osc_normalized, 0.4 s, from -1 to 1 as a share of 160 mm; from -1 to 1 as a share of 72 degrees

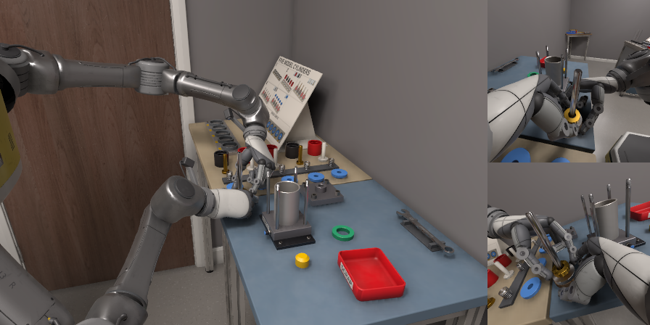R 619 51 16, 31 75 -59, 93 -38 0, 27, tips 13 19 134, 17 77 135, 7 48 68, -11 47 60. L 624 56 50, -54 -27 -79, -44 90 -1, 26, tips 14 -22 134, 17 -80 135, 7 -47 80, -11 -44 71. Base. Camera 444 -740 500, 21 89 -42, 97 -24 -2

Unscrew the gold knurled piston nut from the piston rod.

[-0.001, -0.002, 0.001, 0.000, 0.000, 0.000, 0.76, 0.000, 0.000, 0.000, 0.000, 0.000, 0.000, 0.000, 0.000, 0.000, 0.000, 0.000, 0.000, -0.001, -0.004, 0.005, 0.002, 0.005, -0.064, 0.67, 0.007, -0.018, 0.000, -0.001, 0.047, 0.001, 0.000, 0.000, 0.000, 0.000, 0.000, 0.000, 0.000, 0.000, 0.000]
